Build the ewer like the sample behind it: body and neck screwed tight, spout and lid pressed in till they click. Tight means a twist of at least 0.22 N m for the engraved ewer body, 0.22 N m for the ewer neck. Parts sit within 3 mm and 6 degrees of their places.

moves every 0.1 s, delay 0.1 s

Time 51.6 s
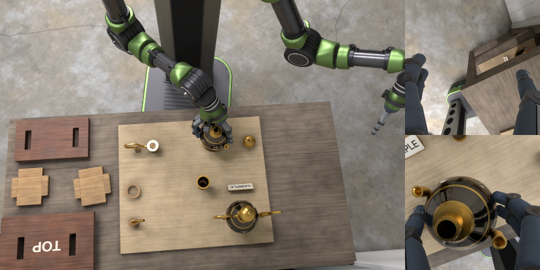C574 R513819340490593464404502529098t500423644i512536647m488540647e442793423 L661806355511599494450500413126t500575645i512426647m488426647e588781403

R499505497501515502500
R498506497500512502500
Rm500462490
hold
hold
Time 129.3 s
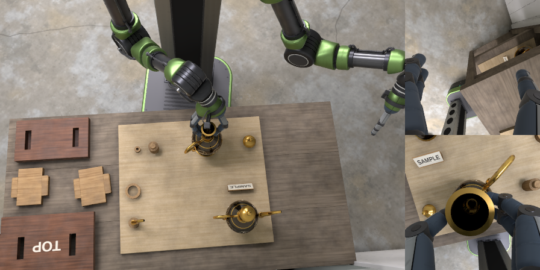C574 R511798337503592462401499490034t500474646i512526647m488525646e446791414 L660806354511599494450500413126t500575645i512426647m488426647e588781403

R498500501500439499500t500505500i500496500m500496500
R498499501500458499500i500495500m500495500
R498499501501478499500t500506500i500495500
Rt500506500i500495500m500495500
Rt500505500i500495500m500495500
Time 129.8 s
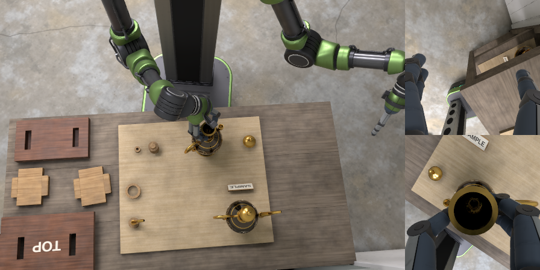C574 R511798337527592471428500431026t500479646i512522647m488521646e447790407 L661806354511599494450500413126t500575645i512426647m488426647e588781403

Rt500501500i500495500m500495500
Rt500509497i500493498m500494498
Rt500526487i500480492m500481492
Rt500539474i500469484m500470484
Rt500541471i500466482m500467482
Ri500466482m500466482
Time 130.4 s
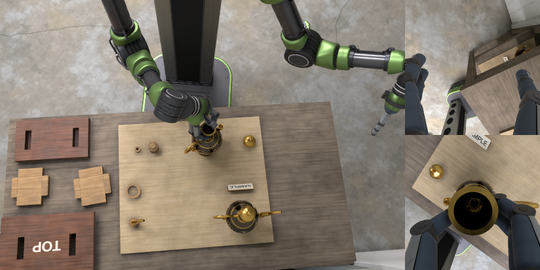C574 R511798337527592472429500430018t500483645i512518646m488518646e448790406 L661806354511599494450500413126t500575645i512426647m488426647e588781403

Rt500539473
Ri500466481
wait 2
R499500501500501500500
R499503501500504500500
R499505501500507499500
R499508501500511499500
